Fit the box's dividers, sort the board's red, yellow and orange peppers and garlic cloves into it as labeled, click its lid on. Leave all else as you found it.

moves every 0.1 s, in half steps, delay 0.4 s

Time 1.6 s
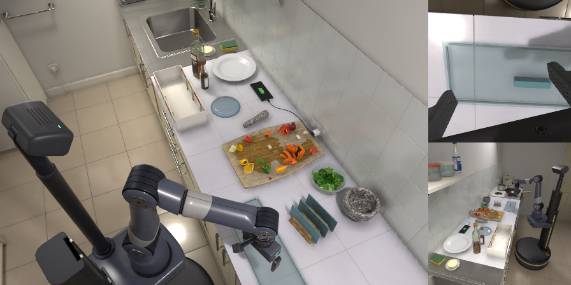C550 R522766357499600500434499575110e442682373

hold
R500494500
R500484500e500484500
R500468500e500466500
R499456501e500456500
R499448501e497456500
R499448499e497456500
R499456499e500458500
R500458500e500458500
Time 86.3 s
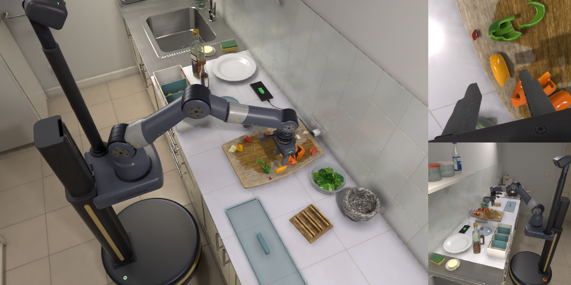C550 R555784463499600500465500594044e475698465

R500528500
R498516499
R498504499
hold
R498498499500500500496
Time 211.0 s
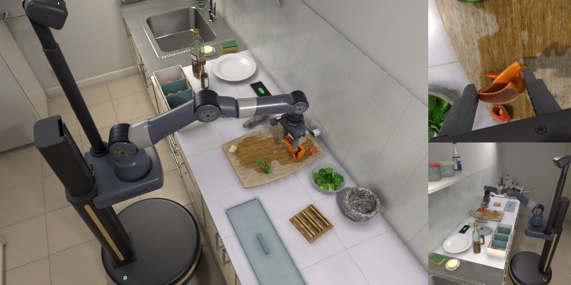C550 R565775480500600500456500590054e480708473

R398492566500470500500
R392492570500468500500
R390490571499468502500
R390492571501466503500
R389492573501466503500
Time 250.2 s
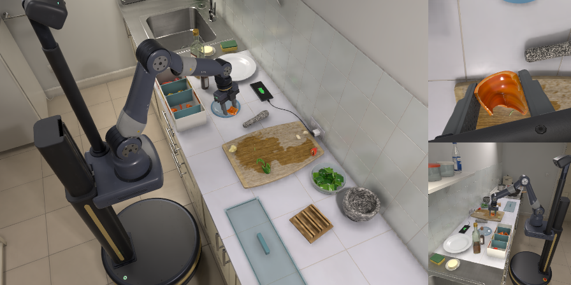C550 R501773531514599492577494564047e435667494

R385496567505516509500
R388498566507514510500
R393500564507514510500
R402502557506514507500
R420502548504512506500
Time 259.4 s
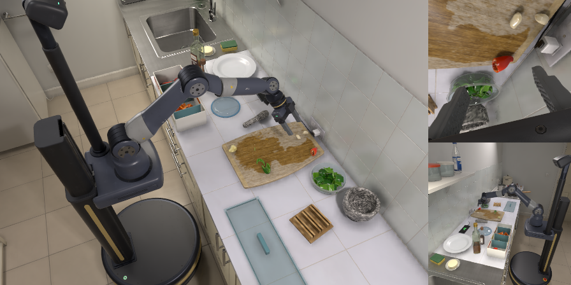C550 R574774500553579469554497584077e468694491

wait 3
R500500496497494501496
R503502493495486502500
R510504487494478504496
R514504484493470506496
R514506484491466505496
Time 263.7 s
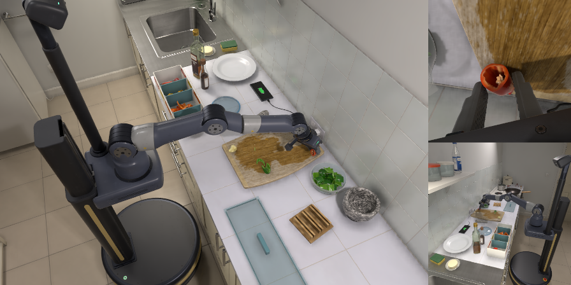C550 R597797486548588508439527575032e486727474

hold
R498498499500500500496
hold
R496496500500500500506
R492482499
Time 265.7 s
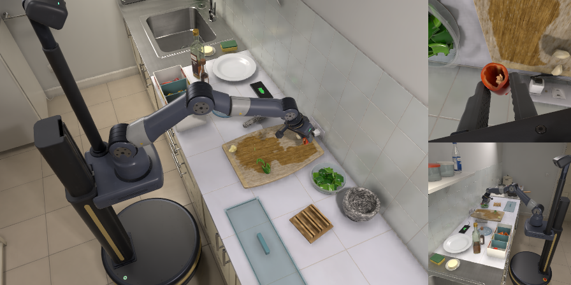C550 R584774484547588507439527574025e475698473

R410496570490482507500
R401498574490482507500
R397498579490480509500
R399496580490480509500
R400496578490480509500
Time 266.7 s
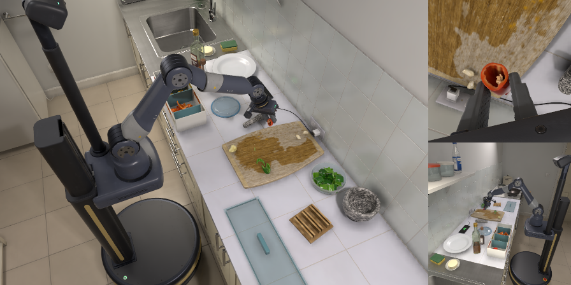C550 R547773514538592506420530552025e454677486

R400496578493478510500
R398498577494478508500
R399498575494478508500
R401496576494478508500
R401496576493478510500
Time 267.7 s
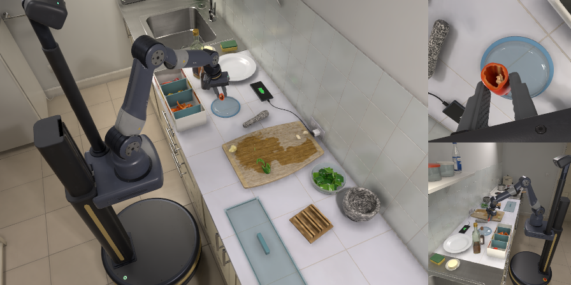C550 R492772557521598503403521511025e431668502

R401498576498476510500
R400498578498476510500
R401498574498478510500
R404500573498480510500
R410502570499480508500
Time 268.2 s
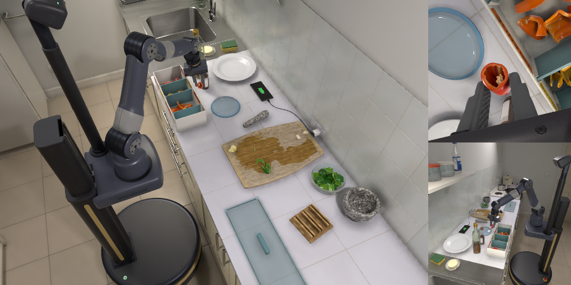C550 R466772578513599502401513491025e422670512

R420502561499480508500
R440502546499484506500
R461502529500490504500
R482500512
hold
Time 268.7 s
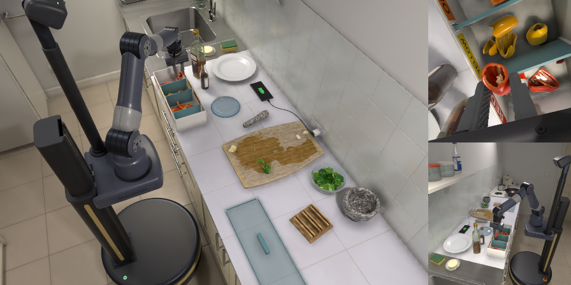C550 R437772601503600500405503469025e413679526

hold
hold
hold
hold
R502498496
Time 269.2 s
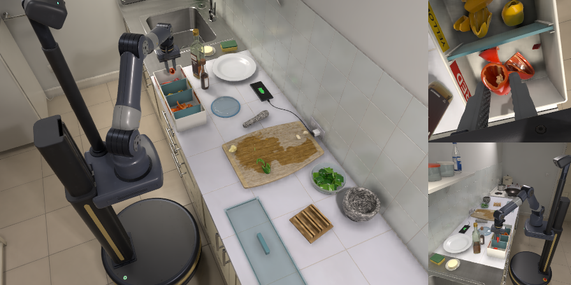C550 R430773607501600500407501463025e411681529

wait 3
R499518497
R499540497
R501564498499500502500
R501576498
R502574496
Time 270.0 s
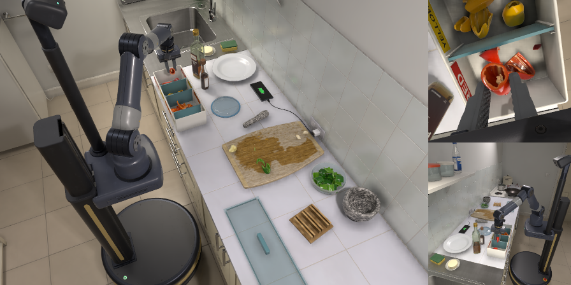C550 R430774606501600500407501463025e412681530

R500562496
R500550496
R499538497
R501520498
R501512498
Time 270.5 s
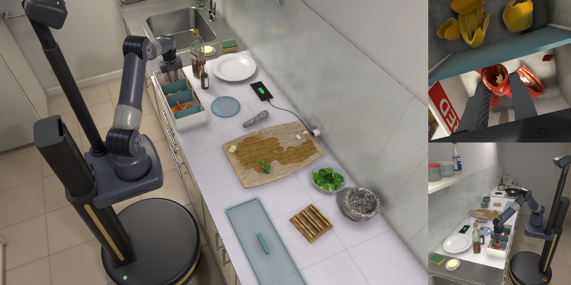C550 R430791606500600500407500463025e413687534

R501506498502498501506
hold
R501502498500500500500
R501502498500500500506
R499502497500500500500
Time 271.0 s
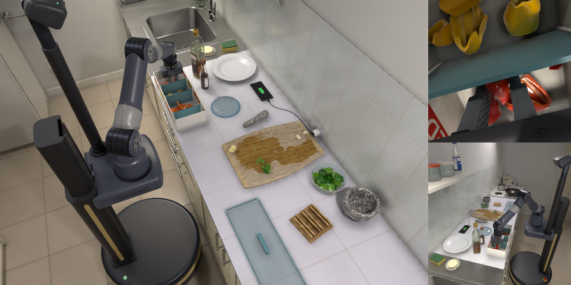C550 R430798606500600500407500463025e414690537

hold
R500502496500500500506
hold
R499502497500500500511
hold
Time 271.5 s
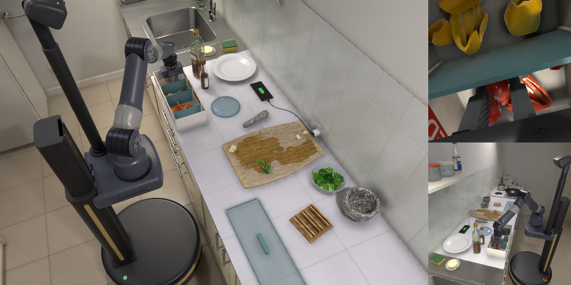C550 R430798606500600500407500463024e414691537

hold
hold
R501486498
R501468498
R500446496
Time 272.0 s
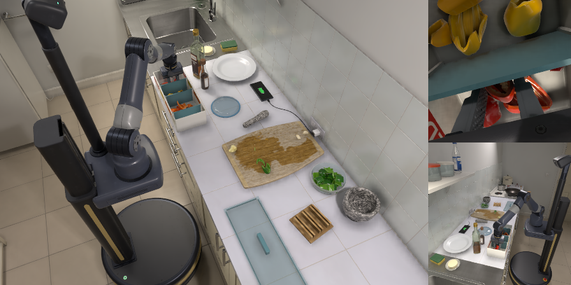C550 R430798606500600500407500463035e414691537

R499432497
R505418493500502500520
R512410488500504500500
R532416473501512498500
R560444454500528496500
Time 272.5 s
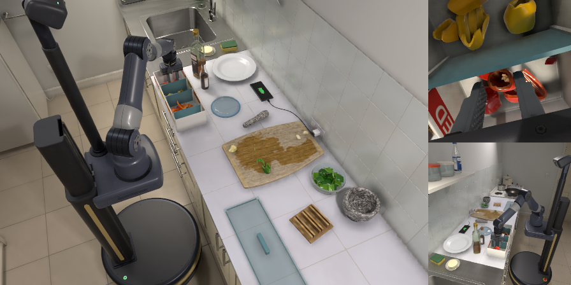C550 R430790606500600500407500462035e413688535

R585466437501538494500
R598480427503540493500
R604486424503540493500
R605492422503538493500
R605496422503538493500
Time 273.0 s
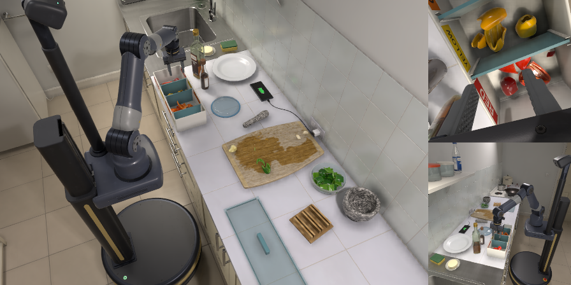C550 R443771597503600501402503480055e416676523

R602498423504538495500
R604500424505536493500
R604500424505536493500
R602500423505536493500
R605500422505536493500
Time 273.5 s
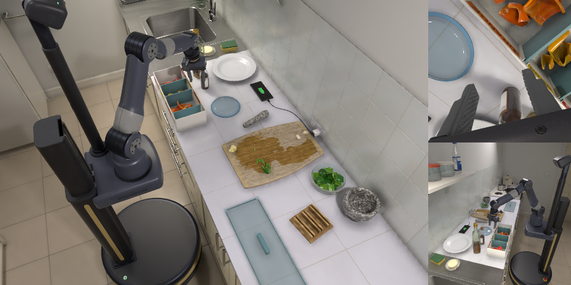C550 R471769576509600502402508517055e425671511

R605500422507536494500
R601500425507536494500
R603500421507538494500
R605498422507536494500
R604498424508534492500
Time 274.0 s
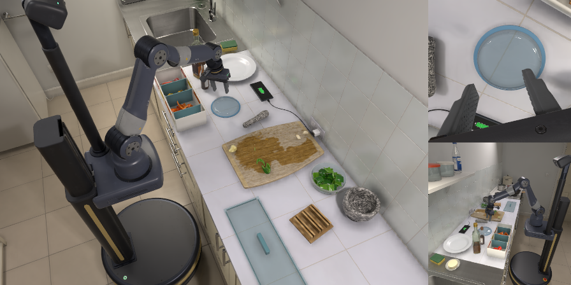C550 R497769558515599503412511546055e433670504

R604500424510536493500
R601500425509536495500
R603500421509536495500
R601502425510534493500
R604504424510534493500
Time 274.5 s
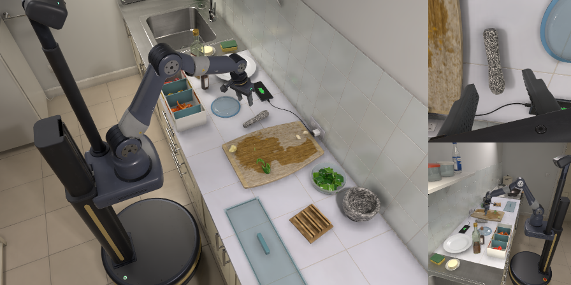C550 R525770538521598504433511574055e446674496

R599506426511534494500
R589506432511532494500
R572504447509526495500
R549502463506518496500
R528500477503512497500
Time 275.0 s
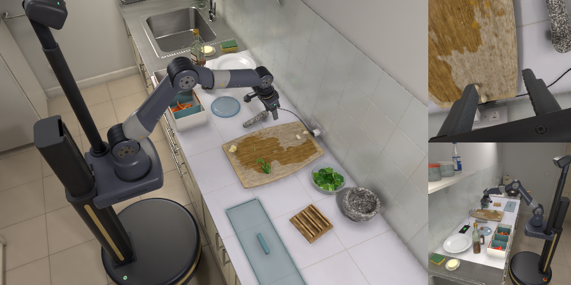C550 R556771515527596506464504593055e463686487

R511498490
hold
hold
hold
hold
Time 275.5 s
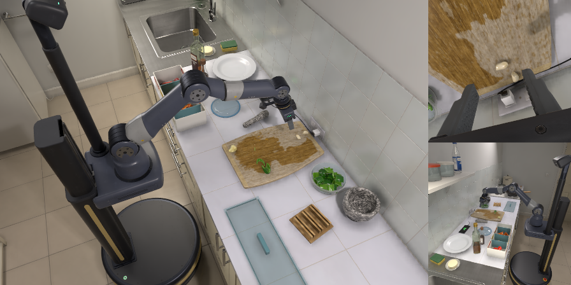C550 R568772506530595506480500598055e470693483

hold
R496498500
hold
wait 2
R510514502500502500497
R526532505
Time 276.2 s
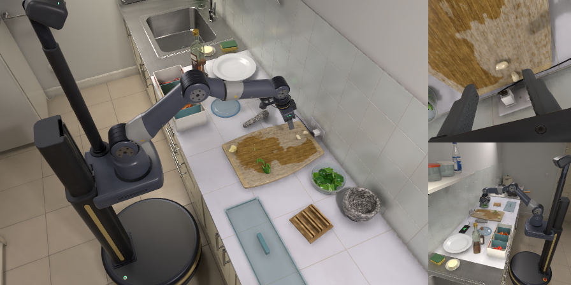C550 R568772506530595506480500598055e470693483

R541554505500504500497
R548564506501506498500
R543568506501504498497
R532566506
R521554503501502498497
R514544502
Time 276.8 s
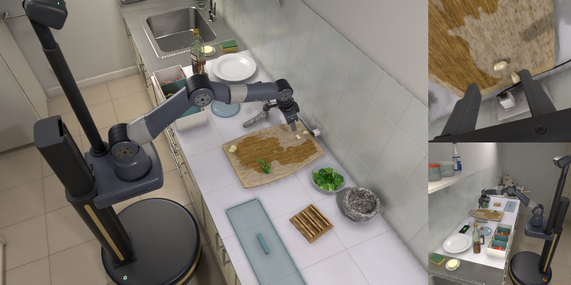C550 R573779507530595505481500598048e475702485

R513534501500500500497
R508528501
R504516500500500500497
R500504500501500498500
hold
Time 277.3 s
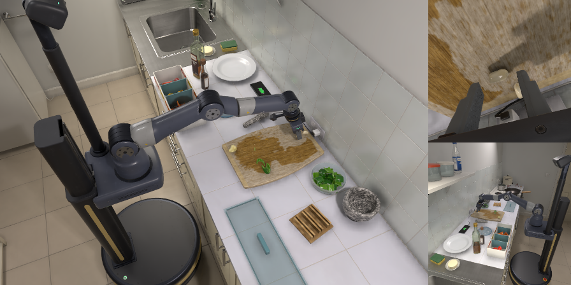C550 R581796509531595505484500599042e482721486

R498498499500500500497
hold
R498498499500500500497
hold
R498498499500500500497
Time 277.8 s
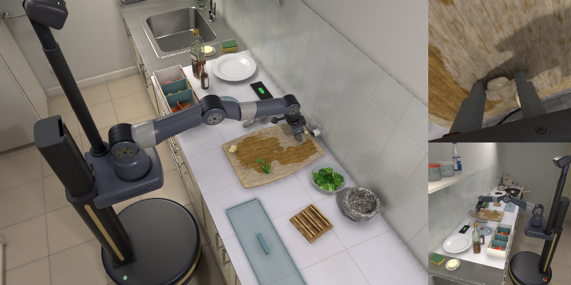C550 R583800509530595505484500599033e484727487

hold
R496498498500500500497
hold
R498498499501500498497
hold
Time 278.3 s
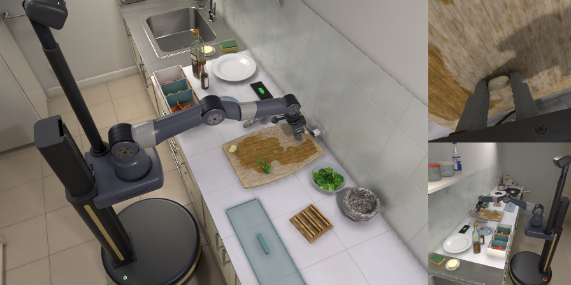C550 R583800509530595505484500599027e484727487

R498494499
R496480498
R491464496
R482446496
R474434495
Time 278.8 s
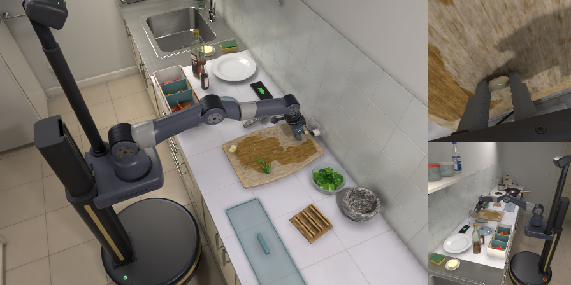C550 R583800509531595505484500599025e484726487

R470426493
R470424493
R476434496
R484454497
R490476498
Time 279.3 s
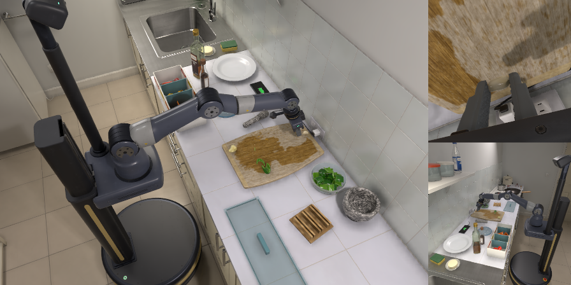C550 R580789508531595505484500599025e481715486

hold
hold
hold
R479498504497492501500
R457496509494482504500
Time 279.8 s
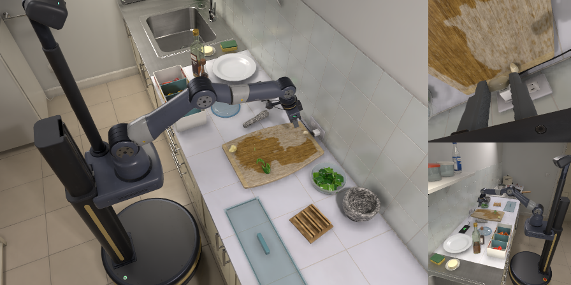C550 R575775508531595505484500599025e475702485

R429492517491470505500
R410494521489462506500
R389492527487458505500
R379492532487456505500
R372492531486454507500
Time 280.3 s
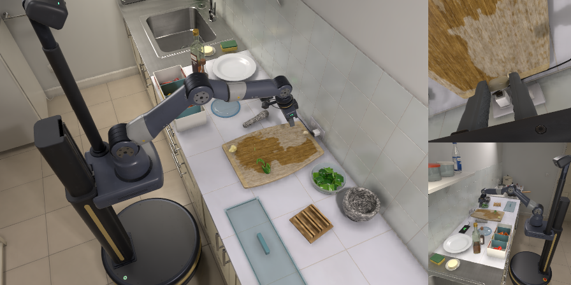C550 R569774509529596505475503597025e473698485

R371492530488452508500
R372492531488450508500
R375494530488450508500
R377494531490450509500
R375492530491450511500
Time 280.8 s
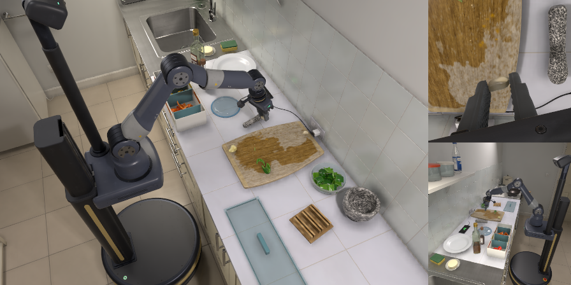C550 R538773517522597504438511578025e456678487

R375492530491450509500
R374494532491450509500
R374494532491448509500
R374496532493448510500
R377500531495448511500
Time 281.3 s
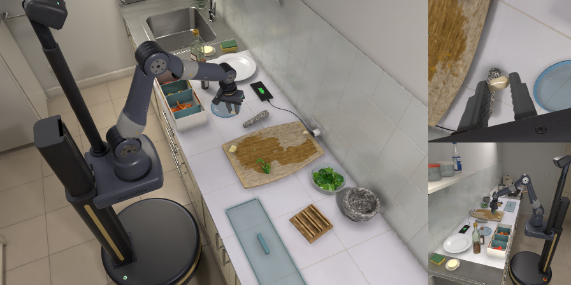C550 R505771526514599503409512540025e437666488

R377504531495446511500
R394512527496448509500
R413522523499454508500
R443546516499470506500
R467568510500486504500
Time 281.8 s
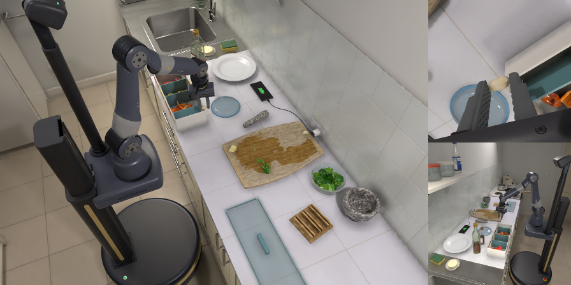C550 R468770535504600501401504486025e418658487

R485584504
R497586501
R500576500
R500564500
R501550498
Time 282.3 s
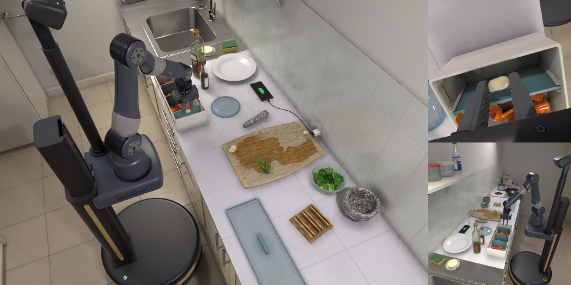C550 R453782539500600500407500463025e417660492

R501540498
R501522498
hold
R499500497500498500497
R499498497
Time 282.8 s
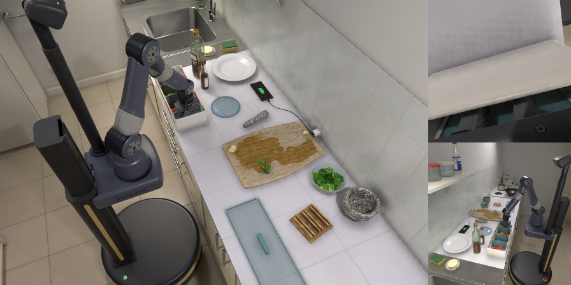C550 R453801539500600500407500463025e427668504

R499498497500500500497
hold
R499498497500500500497
hold
R501500498500500500497
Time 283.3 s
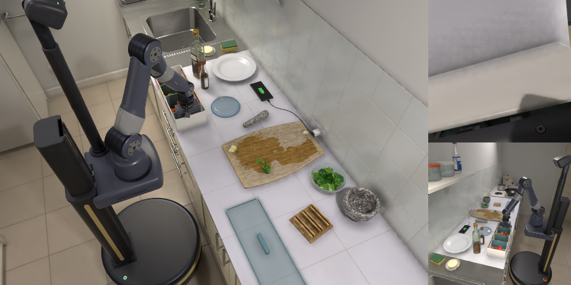C550 R453803539500600500407500462017e428669506

R501500498
R499500497500500500515
hold
hold
R501498498
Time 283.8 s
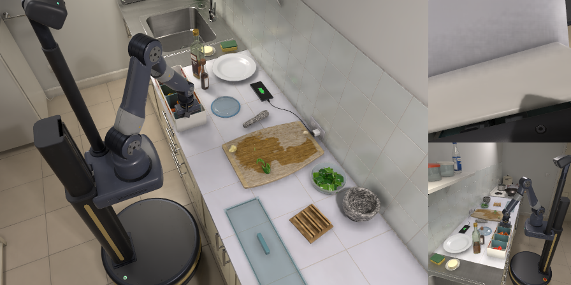C550 R453803539500600500407500462013e428669506

hold
R501484498
R499464497
R499444497
R499428497
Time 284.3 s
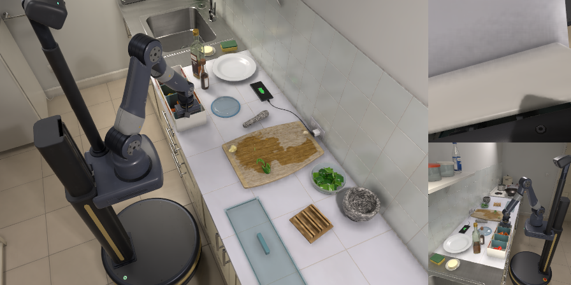C550 R453803539500600500407500462028e428669506

R501412498
R506400496500500500527
R523414493502510496500
R543440486502524495500
R573464482504538491500
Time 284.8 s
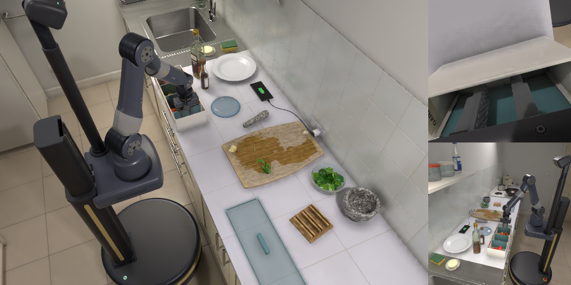C550 R453789539500600500407500462028e423664499

R601478475506548487500
R618488471506554485500
R620494470509554484500
R622498471509554484500
R625500470511554485500
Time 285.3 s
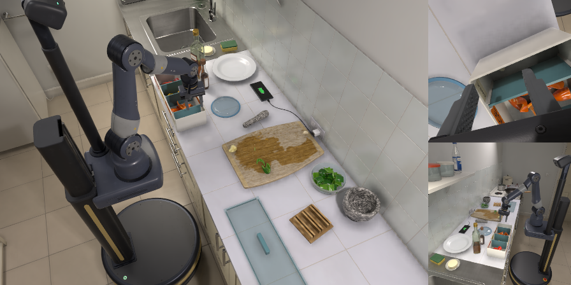C550 R466772536506600502402506483055e417658488

R625500470513552486500
R628500467515552485500
R630502468515550485500
R632502469517550486500
R630502468519550487500
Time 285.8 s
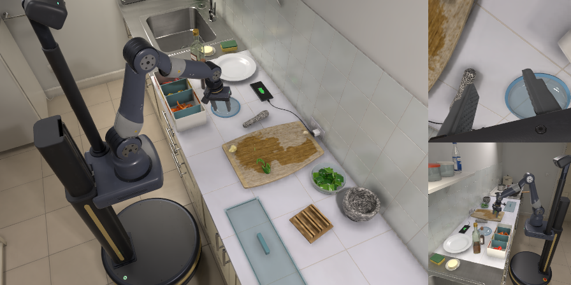C550 R502771528521598504409518538055e431663488

R628502469522550486500
R623502469524550486500
R625504470524548486500
R620506470523546488500
R607506475523542488500
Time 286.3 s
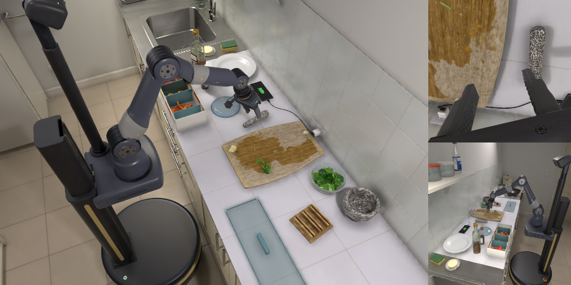C550 R534771520534594507436518574055e445670487

R582504482520534489500
R558502487515524491500
R530500491509512495500
R511500496
hold
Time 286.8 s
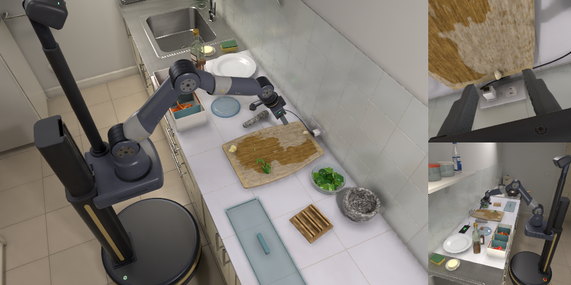C550 R565773513546588508474504596055e462684486

hold
hold
R510508502500502500497
R525520507
R543536511500500500497
R553546513500500500497
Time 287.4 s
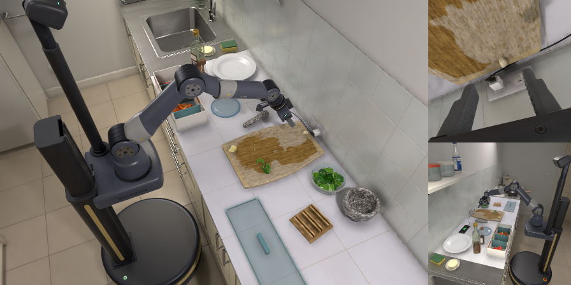C550 R571773511549587509482500598055e466688485

R552552510500502500497
R547552508501502498497
R537548505501500498497
R529544504501500498497
R523538503501500498497
